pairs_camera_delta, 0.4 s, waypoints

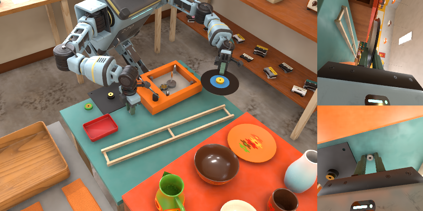R -131 21 1389, -2 69 72, 57 60 -56, 25. L 297 -149 1401, -27 69 -67, 3 -69 -73, 13. Camera 1030, 3 -69 -72

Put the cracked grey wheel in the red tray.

R: position x=+0 y=-8 z=-7 grip=+4 | L: position x=+0 y=-1 z=-1 rotation rx=-0.6 ry=-0.1 rz=+0.1 grip=-13
